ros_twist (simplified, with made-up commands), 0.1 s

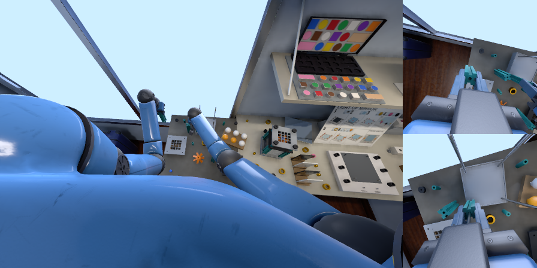R 543 175 134, 30 4 -95, 13 -99 0, 25. L 508 408 229, 28 7 -96, 23 -97 0, 25. Base. Camera 91 18 935, 43 12 -89, 28 -96 0

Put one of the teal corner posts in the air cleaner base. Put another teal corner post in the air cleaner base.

right_twist: {linear: {x: 0.005, y: 0.001, z: -0.001}, angular: {x: 0.00, y: 0.00, z: 0.00}}
right_gripper: {position: 0.041}
left_twist: {linear: {x: 0.000, y: 0.000, z: 0.000}, angular: {x: 0.00, y: 0.00, z: 0.00}}
left_gripper: {position: 0.000}
cmd_vel: {linear: {x: 0.000, y: 0.000}, angular: {z: 0.00}}
